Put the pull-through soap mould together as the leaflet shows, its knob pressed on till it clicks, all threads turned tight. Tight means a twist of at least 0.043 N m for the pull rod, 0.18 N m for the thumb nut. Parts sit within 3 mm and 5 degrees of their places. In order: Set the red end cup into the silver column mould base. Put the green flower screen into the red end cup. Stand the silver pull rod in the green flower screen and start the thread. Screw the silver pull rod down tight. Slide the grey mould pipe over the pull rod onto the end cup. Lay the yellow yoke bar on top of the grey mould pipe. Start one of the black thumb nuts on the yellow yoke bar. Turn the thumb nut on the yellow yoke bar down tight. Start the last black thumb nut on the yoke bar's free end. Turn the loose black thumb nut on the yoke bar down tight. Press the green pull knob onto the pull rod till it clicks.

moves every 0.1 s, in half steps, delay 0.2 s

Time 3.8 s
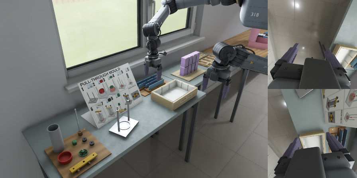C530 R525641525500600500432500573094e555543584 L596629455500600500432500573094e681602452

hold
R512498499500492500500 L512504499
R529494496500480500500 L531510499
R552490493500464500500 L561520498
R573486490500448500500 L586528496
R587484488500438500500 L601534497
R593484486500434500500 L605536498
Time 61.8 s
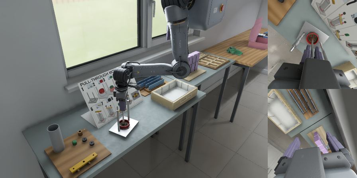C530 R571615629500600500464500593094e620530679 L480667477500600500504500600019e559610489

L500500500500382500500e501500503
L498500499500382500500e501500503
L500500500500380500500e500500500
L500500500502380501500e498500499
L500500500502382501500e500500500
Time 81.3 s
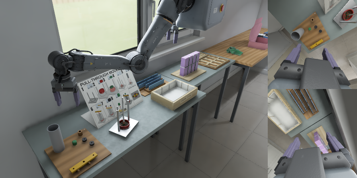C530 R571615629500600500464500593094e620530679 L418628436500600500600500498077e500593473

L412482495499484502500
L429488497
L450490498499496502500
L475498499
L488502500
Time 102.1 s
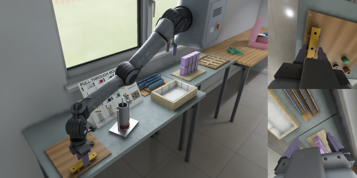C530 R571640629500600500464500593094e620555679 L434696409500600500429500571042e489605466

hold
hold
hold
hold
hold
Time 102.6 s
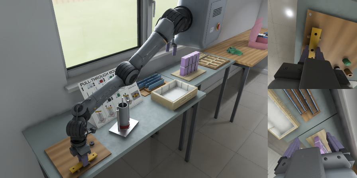C530 R571640629500600500464500593094e620555679 L434698409500600500429500571026e488604465

R500496500 L500496500
R500486500e500484500 L500486500e498482499
R500470500e500468500 L500470500e498464499
R500456500e500458500 L498454499e501460503
R500450500e500454500 L499448502e501464505
R500452500e500456500 L502454501e500462504
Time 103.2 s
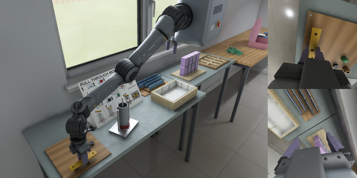C530 R571635629500600500464500593094e620552679 L434693409500600500429500571026e488601465

R500460500e500460500 L500460500e500460500
R500462500e500462500 L500460500e500460500
R500460500e500460500 L500460500e500460500
R500462500e500462500 L499462502e500460500
R500472500e500466500 L500470500e500456496
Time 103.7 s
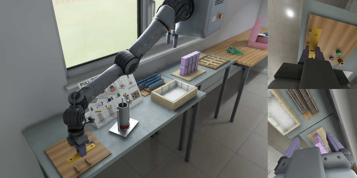C530 R571623629500600500464500593094e620540679 L434680409500600500429500571026e488590465

R500486500e498478499 Le500466493
hold
L502500501
hold
L498498499
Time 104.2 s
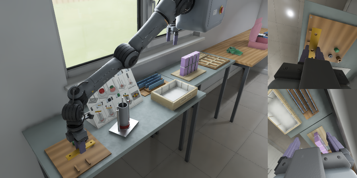C530 R571618629500600500464500593094e620533679 L434676409500600500429500571026e488581464

L500498500
L504484512500506500500
L510466530500514500500
L519460554500540500500
L524460573501570498500
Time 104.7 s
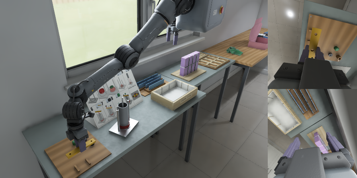C530 R571618629500600500464500593094e620533679 L434673411500600500432500573026e489584467

L528462589501592498500
L527464594501606498500
L531468596501612498500
L533470595501612498500
L534470594503612499500
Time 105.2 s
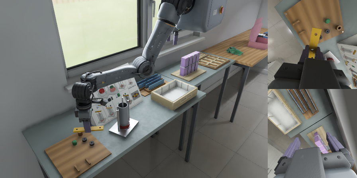C530 R571618629500600500464500593094e620533679 L441662432500600499501501600026e509603479

L535470592503614499500
L539470589501614498500
L543470587500612500500e568514518
L550470584500612500500
L554470580501612498500
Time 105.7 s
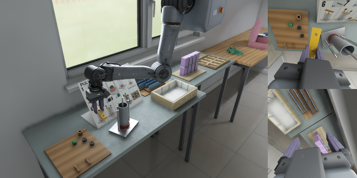C530 R571618629500600500464500593094e620533679 L451654457500600500588500547026e532611483

L560470574501602498500
L565472566501586498500
L560478551501558498500
L544484536500530500500
L524490522
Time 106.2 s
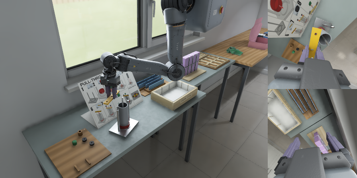C530 R571618629500600500464500593094e620533679 L469645478500600500589500455026e555613491

L511496509
L503500502503500499500
Le500500496
L500500500500500500500
hold
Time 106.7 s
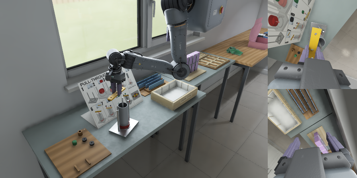C530 R571618629500600500464500593094e620533679 L472644481500600500587500451026e559613492

hold
hold
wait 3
L514502492
L527502483
L533504480
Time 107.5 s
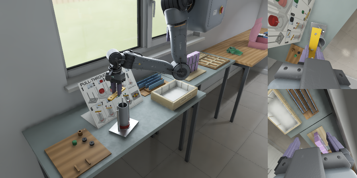C530 R571618629500600500464500593094e620533679 L472644481500600500587500451026e559612490

L529504483
L521508489
L510510495
L503510499
L500512500
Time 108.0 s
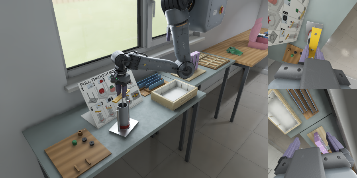C530 R571618629500600500464500593094e620533679 L479645477500600500587500451026e565611493

L500516500
L500520500
L499522502
L501522503
L502520501
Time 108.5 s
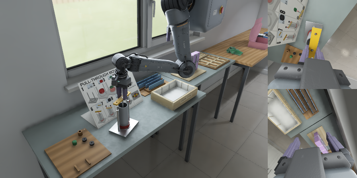C530 R571618629500600500464500593094e620533679 L480649477500600500587500451026e566611494

L500516500
L500512500
L500512500
L501516498
L500520500
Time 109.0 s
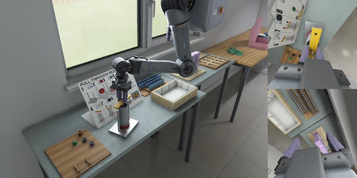C530 R571618629500600500464500593094e620533679 L480654477500600500587500451026e567611496

L502520501
L500518500
L500512500
L500506500
hold
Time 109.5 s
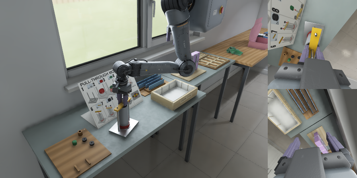C530 R571618629500600500464500593094e620533679 L480659477500600500587500451026e567611498

hold
L500502500500500500512
hold
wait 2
L500500500
hold
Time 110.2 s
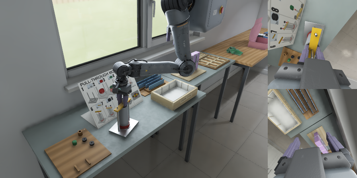C530 R571618629500600500464500593094e620533679 L480660477500600500587500451034e567611498

hold
hold
L500470500
L500442500
L498430499
L497434498
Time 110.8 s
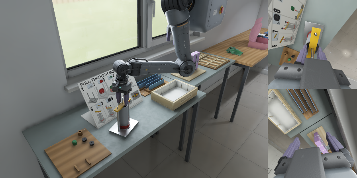C530 R571618629500600500464500593094e620533679 L480655477500600500587500451038e567611498

L482452491
L461478479e452508475
L433508464500496500500e427510477
L410532452498488499505
L400550449500472500500
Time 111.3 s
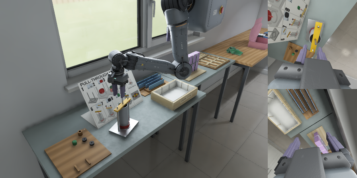C530 R571618629500600500464500593094e620533679 L474644474500600500587500451038e561612492

L401560447500456500500
L407572448500448500500
L411580450499446502500
L415588455499446502500
L420592458497446501500
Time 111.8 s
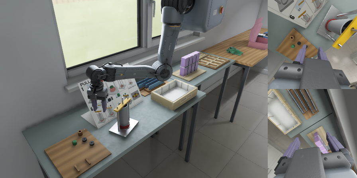C530 R571618629500600500464500593094e620533679 L445662459501600501599499489043e529612489

L427592458497448501500
L437588464496456502500
L456574476498470503500
L473558486499484502500
L487536494
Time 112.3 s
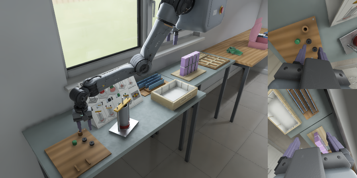C530 R571618629500600500464500593094e620533679 L428683449501600500596499528043e506603488

L494516499
hold
hold
hold
hold
hold
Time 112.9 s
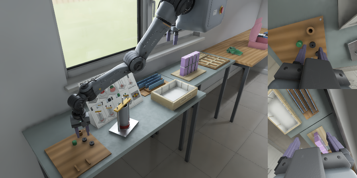C530 R571618629500600500464500593094e620533679 L425690448500600500595500533043e498598486

L501522498
L503540499
L500542500
L499534502500500500474e463464475
L498522499e470470480
L500512500e485482486
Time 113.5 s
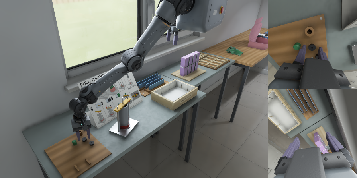C530 R571618629500600500464500593094e620533679 L426697448500600500595500533043e494594482

hold
L499502502
hold
hold
hold
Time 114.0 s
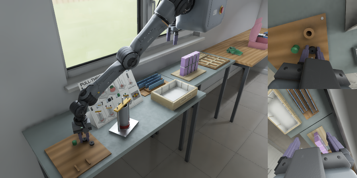C530 R571618629500600500464500593094e620533679 L426700448501600500595500533026e489589479

hold
R500498500 L502500501
R500490500e500490500 L502490501e505496503
R500474500e500476500 L500474500e502476501
R497460501e500462500 L498458499e506470506
R500452500e500456500 L500450500e512476514
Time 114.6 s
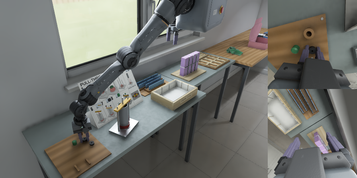C530 R571617629500600500464500593094e620532679 L426699448501600500595500533026e490589479

R502454501e500456500 L504454500e510472511
R500458500e500458500 L503458499e502462504
R498468499e500464500 L498466499e494452491
R500482500e500476500 L499482502e485450482
Le490474489
